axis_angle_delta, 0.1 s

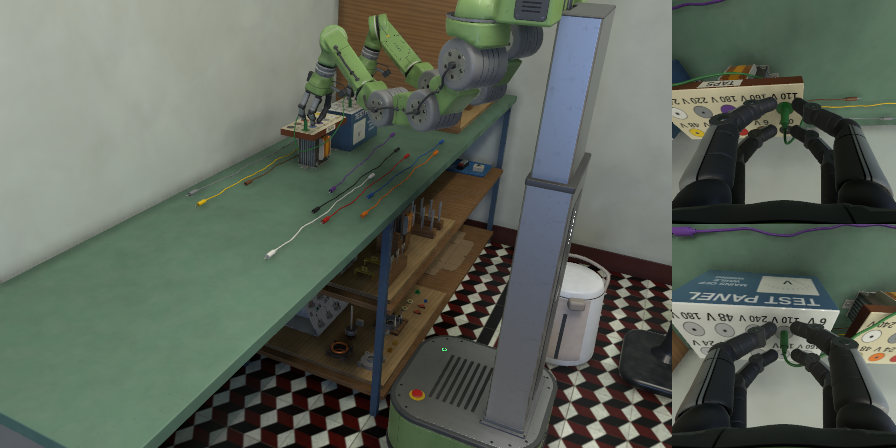R 643 -397 180, 29 2 -96, -9 100 0, 14, tips 18 -15 147, 18 15 147, -18 16 146, -18 -16 146. L 641 -81 183, 29 -3 -96, 9 100 0, 15, tips 18 15 146, 18 -16 147, -18 -16 146, -18 15 147. Base. Camera -280 1553 742, 40 -80 -44, -89 -46 3

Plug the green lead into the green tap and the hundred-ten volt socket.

right position: 0.0 0.0 0.0; gripper: 1.4; thumb: 0.0 0.0 -0.1; index: 0.0 0.1 0.0; middle: 0.0 0.0 0.0; ring: 0.0 0.0 0.0
left position: 0.0 0.0 0.4; rotation: -0.03 0.96 0.29 0.1; gripper: 1.5; index: 0.0 -0.1 0.0; middle: 0.0 -0.1 0.0; ring: 0.0 0.0 0.0
